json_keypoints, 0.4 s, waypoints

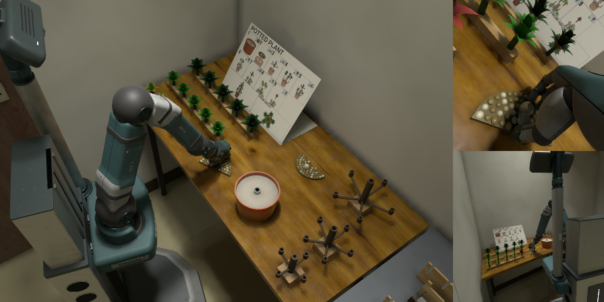R 433 214 760, 0 0 -100, 89 47 0, 13, tips 17 27 106, 18 66 107, 6 43 74. Base. Camera 180 -699 1976, 19 61 -77, 96 -30 0
{"arm": {"points": [433.4, 214.3, 880.5, 418.4, 206.6, 760.5, 447.6, 221.9, 760.4], "thumb": [17.4, 26.5, 106.1], "index": [17.8, 65.9, 107.3], "middle": [6.4, 43.1, 74.5]}, "base": [0.0, 0.0, 0.000]}

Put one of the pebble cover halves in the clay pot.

{"arm": {"points": [433.2, 214.6, 880.6, 419.6, 207.3, 760.6, 446.4, 221.3, 760.5], "thumb": [17.3, 26.2, 106.3], "index": [18.3, 59.8, 107.5], "middle": [6.4, 43.1, 74.6]}}
